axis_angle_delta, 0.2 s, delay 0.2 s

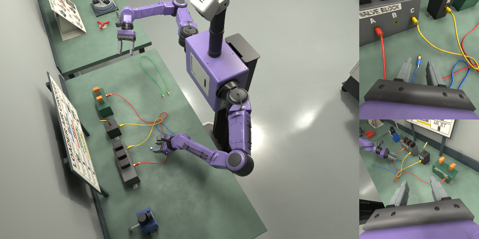R 412 -361 1169, 45 67 -59, 83 -56 -1, 56. L 464 136 907, 56 -47 -68, -64 -77 0, 39. Base. Camera 545 753 2155, -18 -49 -85, -90 43 -5

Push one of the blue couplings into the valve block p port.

right position: 0.0 0.0 0.0
left position: 1.3 -1.2 -2.7; rotation: 0.01 0.05 -1.00 0.6; gripper: 4.2
base: 0.0 0.0 0.0
